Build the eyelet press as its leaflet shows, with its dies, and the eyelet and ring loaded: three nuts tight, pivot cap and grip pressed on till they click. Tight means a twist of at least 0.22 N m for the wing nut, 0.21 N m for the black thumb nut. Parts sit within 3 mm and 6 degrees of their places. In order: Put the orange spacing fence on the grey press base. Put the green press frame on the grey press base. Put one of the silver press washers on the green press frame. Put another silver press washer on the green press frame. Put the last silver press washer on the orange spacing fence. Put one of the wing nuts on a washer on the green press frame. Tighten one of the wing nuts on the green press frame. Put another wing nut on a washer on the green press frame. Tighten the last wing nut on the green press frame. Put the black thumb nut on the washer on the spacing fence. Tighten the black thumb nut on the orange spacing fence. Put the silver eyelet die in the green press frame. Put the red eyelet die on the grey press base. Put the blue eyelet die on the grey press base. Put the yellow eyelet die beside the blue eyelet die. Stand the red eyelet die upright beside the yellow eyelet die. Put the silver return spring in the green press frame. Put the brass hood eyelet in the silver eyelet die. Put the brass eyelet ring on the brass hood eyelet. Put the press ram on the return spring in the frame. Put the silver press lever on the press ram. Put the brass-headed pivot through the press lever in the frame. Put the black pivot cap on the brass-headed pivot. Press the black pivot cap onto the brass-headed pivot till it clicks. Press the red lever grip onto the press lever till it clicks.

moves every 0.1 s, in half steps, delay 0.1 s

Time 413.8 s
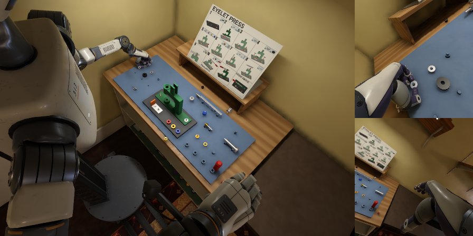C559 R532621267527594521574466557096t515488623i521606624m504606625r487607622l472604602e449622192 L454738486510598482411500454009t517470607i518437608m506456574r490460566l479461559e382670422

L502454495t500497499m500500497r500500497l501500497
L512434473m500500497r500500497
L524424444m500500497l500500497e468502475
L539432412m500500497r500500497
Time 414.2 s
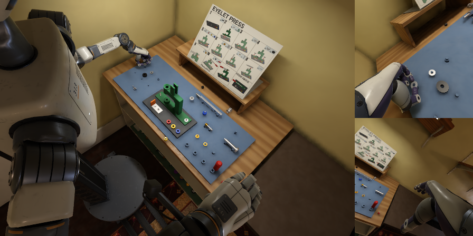C559 R532621268527594521574466558096t515488623i521606624m504606625r487607622l472604602e449622192 L455731484510598482411501454007t517469606i518439608m507456570r491460562l479461556e378669421

L548448393
L553466384m500500497r499499498l500499498
L554476381498500501500
L555482379e514528440
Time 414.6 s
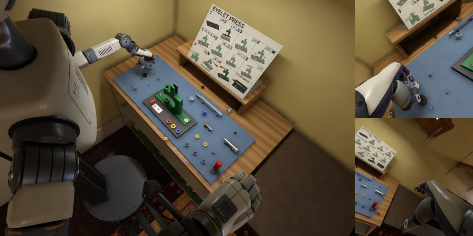C559 R532621267527594521574466557096t515488623i521606624m504606625r487607622l472604602e449622192 L464720465510598482411501454007t518469607i518439608m507456567r491460559l479461554e374672412

L554488377i501504499m500499499r500499499l500499499e522530434
L557498378e527530430
L554508381e528524432
L548526397r500499499l500499500e516514456
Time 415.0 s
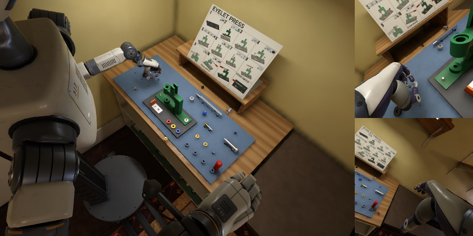C559 R532621268527594521574466558096t515488623i521606624m504606625r487607622l472604602e449622192 L473717444510598482411500454007t518469607i518438608m507456565r490459558l478460553e377677400

L536542422e507506475
L521550452e498500496
L510544478
L502528495
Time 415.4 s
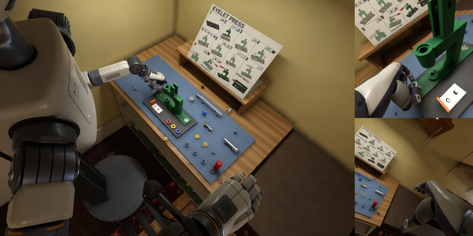C559 R532621267527594521574466558096t515488623i521606624m504606625r487607622l472604602e449622192 L482723426510598482411500454007t518469607i518438608m507455565r490458557l478459552e380679393

hold
hold
hold
hold
L498506501
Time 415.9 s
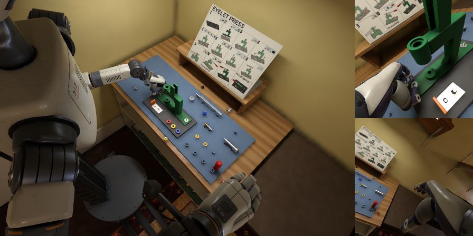C559 R532621267527594521574466558096t515488623i521606624m504606625r487607622l472604602e449622192 L483728424510598481411500454007t518469607i518438608m507455565r490458557l478459552e380679393

L499510503500502500500
L501512502
L501510502
L500512500
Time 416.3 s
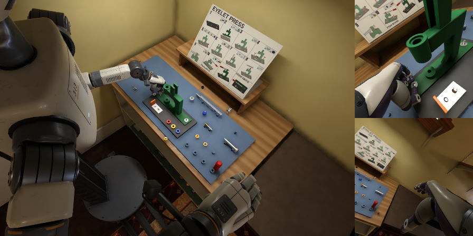C559 R532621267527594521574466558096t515488623i521606624m504606625r487607622l472604602e449622192 L483729424510598481411500454007t518469607i518438608m507455565r490458557l478459552e380679394

L499516498
L499516498
L500514500
L500508500
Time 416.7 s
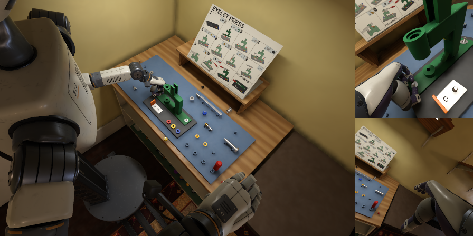C559 R532621267527594521574466557096t515488623i521606624m504606625r487607622l472604602e449622192 L483732424510598481411500455007t518469607i518438608m507455565r490458557l478459552e380679393

L500504500
hold
hold
Lt500499499i500502499
Lt500501500i500501500
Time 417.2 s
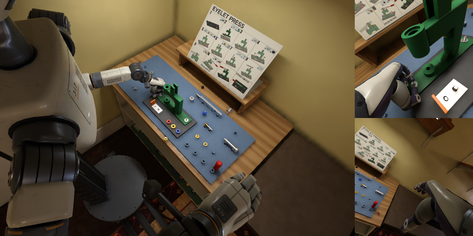C559 R532621267527594521574466558096t515488623i521606624m504606625r487607622l472604602e449622192 L483733424510598481411500455007t518469607i518438608m507455565r490458557l478459552e380679393

L500498500t500502500i500498500
Lt500505500i500495500
Lt499509501i499489499m500501502r500500502l500500502
Lt499507501m500501505l501502503
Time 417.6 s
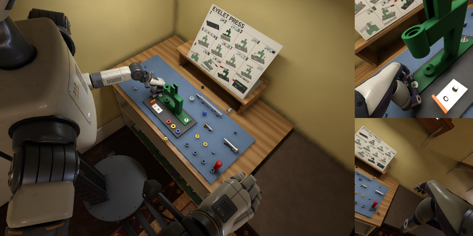C559 R532621268527594521574466558096t515488623i521606624m504606625r487607622l472604602e449622192 L483733424510598481411500454012t517472607i518435608m507455565r490458557l478459552e380679393

Lt500504500i499495500m500501507r500502506l500501503
Lt500500499i499499500m500500506r500501505l501502503
L499492503t500500499m500500504r500500504l501502503
L498480505i500501500m500500503r500500502l501501503
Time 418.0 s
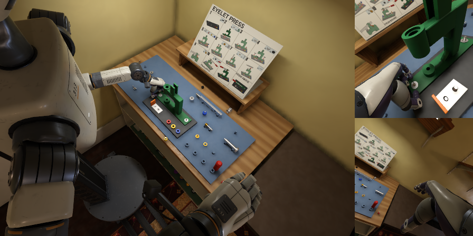C559 R532621268527594521574466558096t515488623i521606624m504606625r487607622l472604602e449622192 L483733424510598481411500455021t517478607i517428608m507456572r490459563l478461556e380679393

L495462513502502499500r500500502
L492446521503506501500
L485438546505514502500l500500501
L475442578508522503500
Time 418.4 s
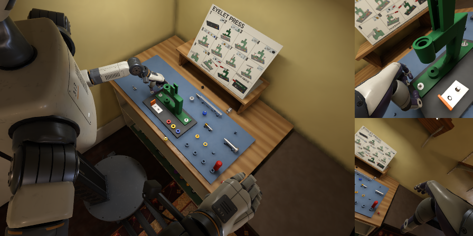C559 R532621267527594521574466557096t515488623i521606624m504606625r487607622l472604602e449622192 L482726427509598482410500456020t517478606i517429608m507456574r490459565l479461559e378678396

L466458604510530504500
L463476618513536505500
L460492621515538505500r500501501e486440604
L461506623514538503500e494444587
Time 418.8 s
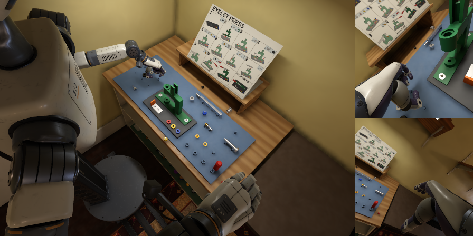C559 R532621268527594521574466558096t515488623i521606624m504606625r487607622l472604602e449622192 L476718445504599488404500474020t517478606i517429608m507456574r490459565l479461559e373670417

L463524612513534501500e506458565
L468544603513532501500e519472549
L476558576511524500500
L486560543506516499500
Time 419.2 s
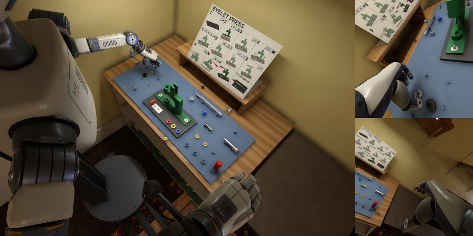C559 R532621267527594521574466557096t515488623i521606624m504606625r487607622l472604602e449622192 L467723470500600498400500500020t517478606i517429608m507456574r490460566l479461559e374661431

L495546515
L498524501
hold
hold
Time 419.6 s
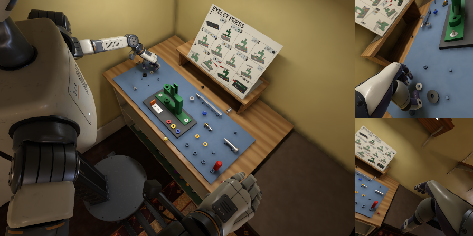C559 R532621267527594521574466557096t515488623i521606624m504606625r487607622l472604602e449622192 L466731473500600500400500505020t517478606i517429608m507456574r490460566l479461559e378662432

hold
L502512499
L503524501
L502530499
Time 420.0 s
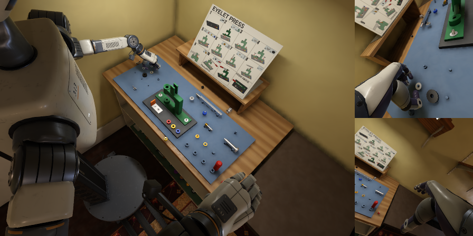C559 R532621268527594521574466558096t515488623i521606624m504606625r487607622l472604602e449622192 L466731473500600500400500505020t517478606i517429608m507456574r490460566l479461559e378662432

L502528499
L499524498
L500518500502500499500
L501510502
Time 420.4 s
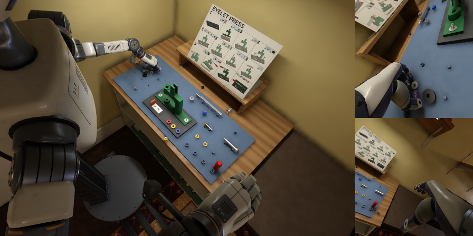C559 R532621268527594521574466558096t515488623i521606624m504606625r487607622l472604602e449622192 L466737473500600500400500505020t517478606i517429608m507456574r490460566l479461559e381664431

hold
L500500500
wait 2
Lt500495500i500505500
hold
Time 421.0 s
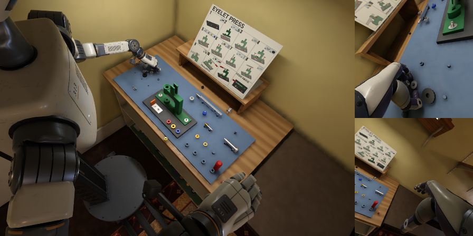C559 R532621268527594521574466558096t515488623i521606624m504606625r487607622l472604602e449622192 L466738473500600501400500505020t517478606i517429608m507456574r490460566l479461559e381664430

Li500505500
Li501505500
Lt501499500i501505500
Lt501498500i501505500
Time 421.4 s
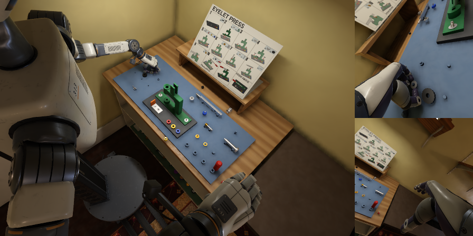C559 R532621268527594521574466558096t515488623i521606624m504606625r487607622l472604602e449622192 L466738473500600501400500505012t517473606i518436608m507456574r490460566l479461559e381664430

Lt500497500i500505500
Lt500496500i500500499
Lt500500499i500502499
Lt500498498i501504497m500500498r500499498l500499498
L500490500i501505498m500500497r500500497l501500497
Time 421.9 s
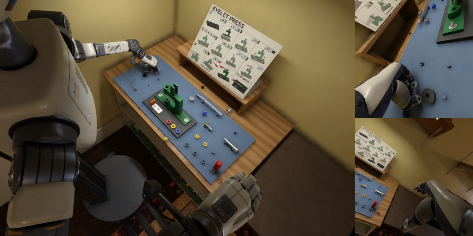C559 R532621267527594521574466557096t515488623i521606624m504606625r487607622l472604602e449622192 L466738473500600501400500505009t517471607i518438608m507456574r490460566l479461559e381664430

L499468498t500497499i501505498m500500497r500500497l501500497
L495448483m500500497r500500497l501499497
L484438452500496500500m500500497r500500497l500500498
L475450420498494501500m500500497r500500497l500500498
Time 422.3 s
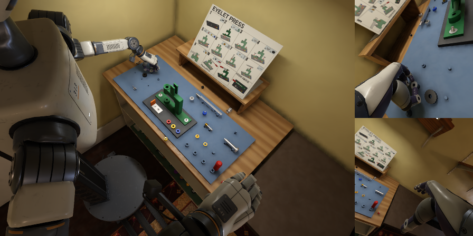C559 R532621268527594521574466558096t515488623i521606624m504606625r487607622l472604602e449622192 L466733473500600501400500505008t518470606i518439608m507456571r490460563l479461556e378663431

L468470394500492500500m500500497r500500497l500500498
L465492382500492500500e432508427
L463506377500490500500m500500497r500499498l500499499e438516411
L465512378498488501500e450520402
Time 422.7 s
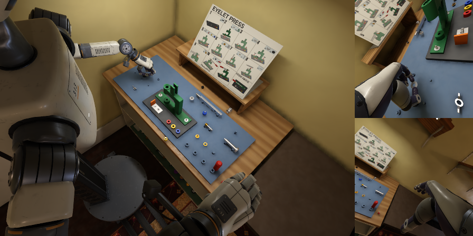C559 R532621268527594521574466557096t515488623i521606624m504606625r487607622l472604602e449622192 L460726453500600501400500500007t518470606i518439608m507456567r491460559l479460553e364661422

L470514374498488501500e458520392
L484508374500490500500m500499499r499499499l500499499e473522385
L499500374500490500500e488524379
L524488383500488500500e511530389
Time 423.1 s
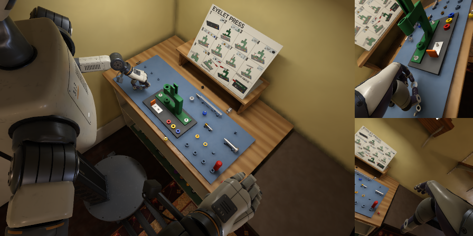C559 R532621268527594521574466558096t515488623i521606624m504606625r487607622l472604602e449622192 L455728429500600501400500492008t518470606i518439608m507456565r490459558l479460553e355665401

L553474395498488501500e532532428
L581464414498490501500e552536484
L598462434500492500500e573540523
L598480454500492500500e580538535
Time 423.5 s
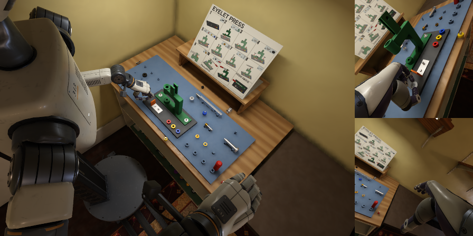C559 R532621267527594521574466557096t515488623i521606624m504606625r487607622l472604602e449622192 L462725409500600500401500485008t518470606i518439608m507455564r490458558l478459552e360672386

L583512465500494500500e573532523
L553538475500496500500e549520512
L527546486e524510501
L507534495500498500500e506502498
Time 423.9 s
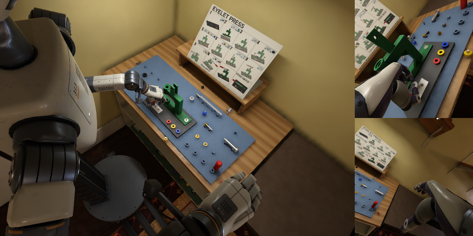C559 R532621268527594521574466558096t515488623i521606624m504606625r487607622l472604602e449622192 L481724400500600501402500480008t518470606i518439608m507455564r490458558l478459552e374678391

L500518500e499500498
Le497500499
hold
hold
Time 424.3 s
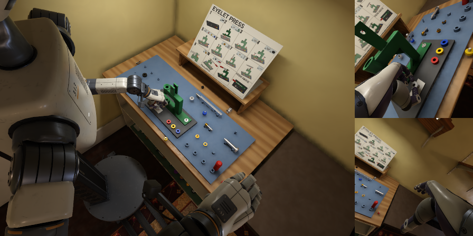C559 R532621268527594521574466558096t515488623i521606624m504606625r487607622l472604602e449622192 L481729400500600501402500479008t518470606i518439608m507455564r490458558l478459552e375678390

L502506499499500498500
L502510499
L502512499
hold
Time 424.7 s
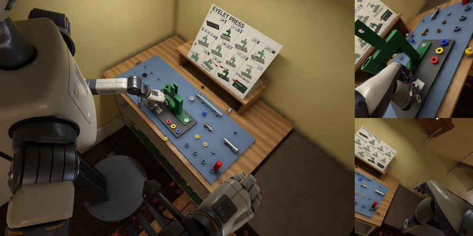C559 R532621267527594521574466557096t515488623i521606624m504606625r487607622l472604602e449622192 L482730400501600500402501479008t518470606i518439608m507455564r490458558l478459552e375678390

L500506500
L500508500
L500512500
L500514500
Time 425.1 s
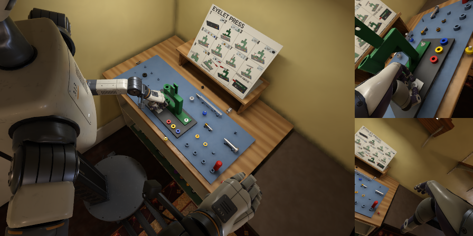C559 R532621267527594521574466557096t515488623i521606624m504606625r487607622l472604602e449622192 L482732399501600500402501479008t518470606i518439608m507455564r490458558l478459552e375678390

L500514500
L500514500
hold
hold
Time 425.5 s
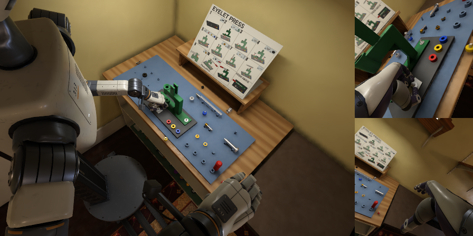C559 R532621268527594521574466558096t515488623i521606624m504606625r487607622l472604602e449622192 L482734400501600500402501479008t518470606i518439608m507455564r490458558l478459552e376679390

hold
Li500503499
Lt500499500i500501500
Lt500501500i500499500
Lt500504500i500497500
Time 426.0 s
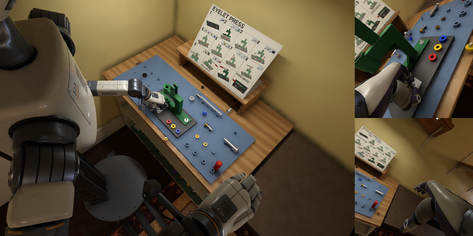C559 R532621268527594521574466558096t515488623i521606624m504606625r487607622l472604602e449622192 L482734399501600500402501479008t518470607i518438608m507455564r490458558l478459552e376679390

Lt500506500i500495500
Lt499507500i499490500m500501504r500500502l500501503
Li499493499m500501507l500501504
Lm500501507r500501506l500501503
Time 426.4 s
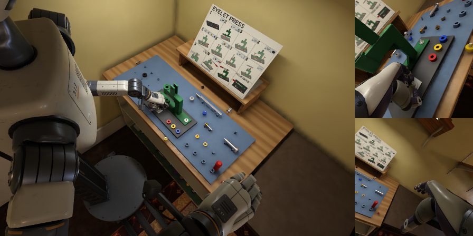C559 R532621268527594521574466558096t515488623i521606624m504606625r487607622l472604602e449622192 L482734399501600500402501479016t518476607i518433608m507456565r490459558l478459553e376679390

L500496500m500500505
L500486500m500500503r500501505l500500502
L498472501r500500502
L488458497r500500502
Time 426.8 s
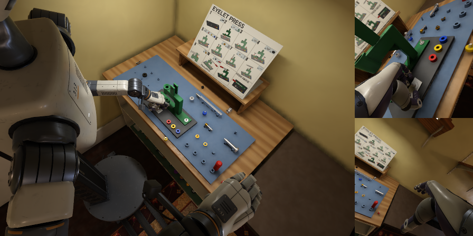C559 R532621268527594521574466558096t515488623i521606624m504606625r487607622l472604602e449622192 L482733399501600500402501479020t517478606i517429607m507457573r490460564l478460556e376678390

L473448492m500500501l501500502
L455446486
L448454485
L462472488l500501501
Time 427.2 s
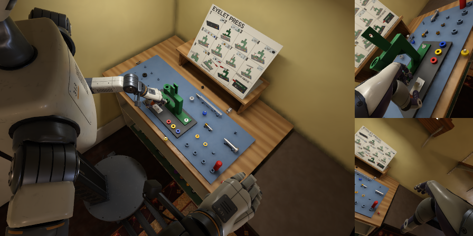C559 R532621268527594521574466558096t515488623i521606624m504606625r487607622l472604602e449622192 L477724398501600500402501479020t517478606i517429607m507457574r490460566l478460559e370676390

L484488494
hold
Ll501500500
hold
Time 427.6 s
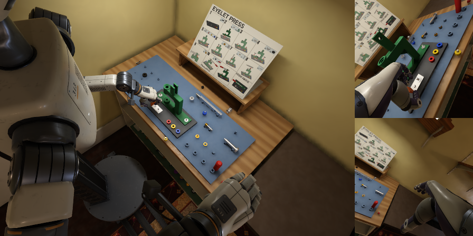C559 R532621267527594521574466557096t515488623i521606624m504606625r487607622l472604602e449622192 L472720396501600500402501479020t517478606i517429607m507457574r490460566l478461559e366674389

Lt500500501i499499502
Lt501505509i498492511
Lt502517516i498479517
Lt500528515i499473513
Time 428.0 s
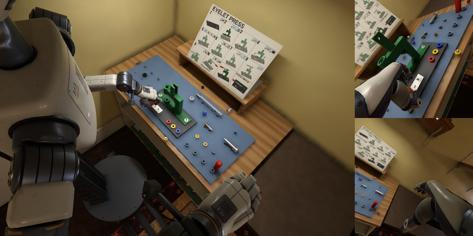C559 R532621267527594521574466557096t515488623i521606624m504606625r487607622l472604602e449622192 L472720396501600500402501479023t517479609i516426611m507457574r490460566l479461559e366674389

Lt500528508i501479506
Lt498517502
Lt498507499i501494499
Lt498503499i500497499
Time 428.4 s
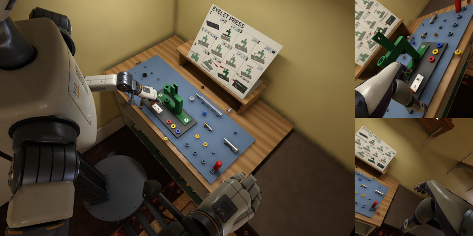C559 R532621268527594521574466558096t515488623i521606624m504606625r487607622l472604602e449622192 L472720396501600500402501479068t517510624i515397625m507457574r490460566l479461559e366674389

hold
hold
L494498522t500484501i500511501
L486498545500498500500
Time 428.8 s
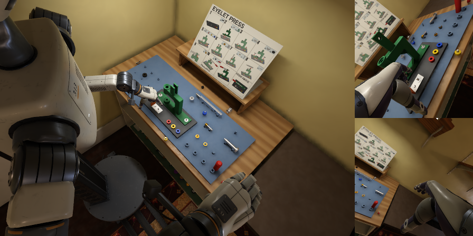C559 R532621268527594521574466558096t515488623i521606624m504606625r487607622l472604602e449622192 L472720396501600500402501479072t515512623i515395624m507457574r490460566l479461559e366674389

L477496575t500485501i500514501
L471496595500496500500t499488500i499513500
L467494612500494500500t499486500i499513500
L465496617500492500500t500487500i500512500
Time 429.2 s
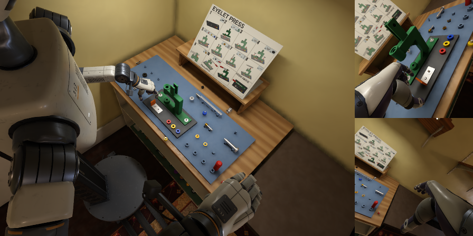C559 R532621268527594521574466558096t515488623i521606624m504606625r487607622l472604602e449622192 L467720412501600500403501477042t515492625i515414625m507457574r490460566l479461559e362671398

L464496620503492501500t500489500i500512500
L464496620503492501500t500499500i500504500
L466496619502490499500t501495499i501507499m500500497r500500497l500500498
L466498614502490499500t500498500i500503500m499500500r501500500l500500501
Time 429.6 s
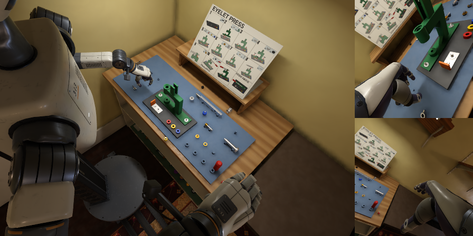C559 R532621267527594521574466557096t515488623i521606624m504606625r487607622l472604602e449622192 L461719433500600501404500472025t515481625i515425625m507457574r490460566l479461559e357662412

L477500575t500498500i500504500r501500500l500500501
L490500533t500499500i500500501m500500502r500500502
Lt500496499i500504499m500499500r499500500l500500499
Lt500499500i499500500m500500501r499500500l500500499
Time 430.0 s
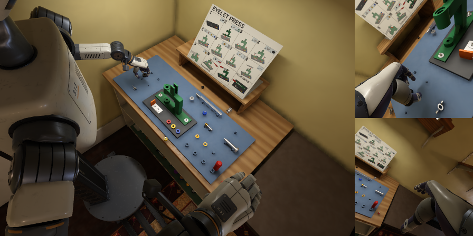C559 R532621268527594521574466558096t515488623i521606624m504606625r487607622l472604602e449622192 L456719448501600501405501468021t515479624i515428625m506457574r491460566l479461560e355656419

L501500497i499500500l501500500
Li500498501l500500501
Lt500501500
L500502500
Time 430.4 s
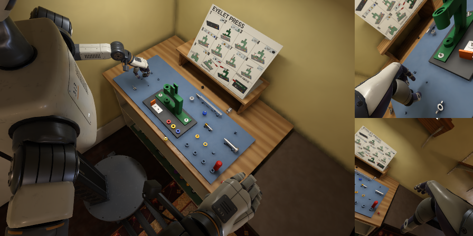C559 R532621267527594521574466557096t515488623i521606624m504606625r487607622l472604602e449622192 L456719448500600502405501468020t515478624i515428626m506457575r490460566l479461560e355656419

hold
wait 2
Le504514483
Le511534459
Le517548438
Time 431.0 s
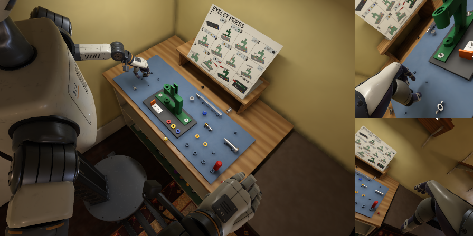C559 R532621268527594521574466558096t515488623i521606624m504606625r487607622l472604602e449622192 L456719448500600502405501468021t515478624i515427626m506457575r490460566l478461560e355657418

Le524550433
Le529548431
Le535546433
Le531536445
